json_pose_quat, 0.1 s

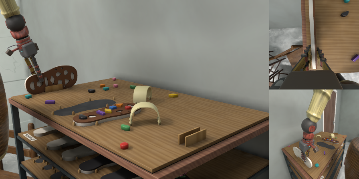R 467 178 87, 30 -3 -95, -12 -99 0, 16. Base. Camera -279 -1153 369, 71 67 -24, 68 -73 -3
{"arm": {"position": [0.467, 0.178, 0.087], "rotation": [0.008, 0.987, -0.060, 0.150], "gripper": 0.016}, "base": [0.000, 0.000, 0.000]}

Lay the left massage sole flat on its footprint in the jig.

{"arm": {"position": [0.468, 0.179, 0.105], "rotation": [0.010, 0.987, -0.060, 0.149], "gripper": 0.000}}
